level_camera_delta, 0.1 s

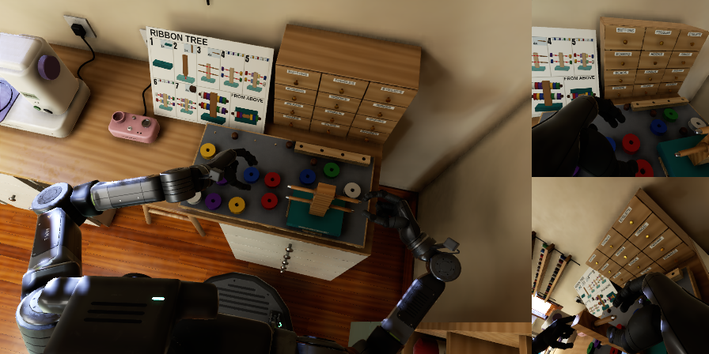R 261 844 276, -97 2 25, 25 7 96, 28, tips 15 25 125, 24 69 126, 7 68 125, -10 40 66, -21 39 59. L -46 869 374, 66 75 -9, -15 1 -99, 57, tips 15 -11 124, 24 -83 126, 6 -83 125, -10 -40 66, -21 -39 59. Base. Camera 1059, 0 92 39, 100 0 0

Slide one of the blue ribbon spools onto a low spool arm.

R500500500500500500499t500500500i500500500m500500500r500500500l500500500 L500527521503501521501t500500500i500500500m500500500r500500500l500500500 B500500500
